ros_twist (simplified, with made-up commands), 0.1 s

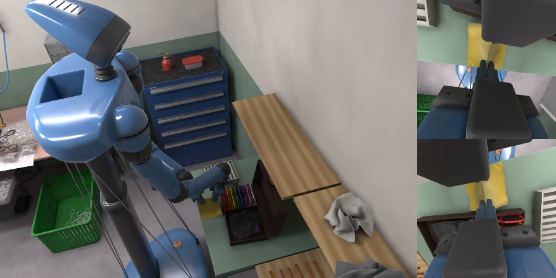R 363 5 84, -29 1 -96, 5 100 0, 4. L 294 8 84, 30 -2 -95, -5 -100 0, 6. Base. Camera 201 -1064 1463, 12 75 -66, 97 -24 -9

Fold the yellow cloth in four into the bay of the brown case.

right_twist: {linear: {x: 0.004, y: -0.015, z: 0.081}, angular: {x: 0.00, y: 0.00, z: -0.22}}
right_gripper: {position: 0.001}
left_twist: {linear: {x: -0.001, y: -0.008, z: 0.074}, angular: {x: -0.03, y: 0.01, z: -0.22}}
left_gripper: {position: 0.007}
cmd_vel: {linear: {x: 0.000, y: 0.000}, angular: {z: 0.00}}
